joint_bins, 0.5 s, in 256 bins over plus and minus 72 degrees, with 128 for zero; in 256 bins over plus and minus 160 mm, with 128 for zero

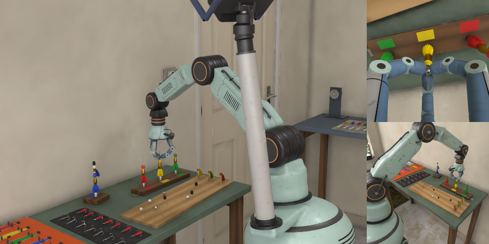R joints 10 40 73 2 60 -58, 581 -101 114, -1 0 -100, 67 74 0, 7, tips 0 -11 132, 10 6 132, -10 5 132. Torso joints 265. Base. Camera -676 1250 679, 62 -75 -22, -77 -63 -2

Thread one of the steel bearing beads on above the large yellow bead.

128 128 128 128 127 128 32 128 122 130 134 132 130 122 132 130 128 128 128 128
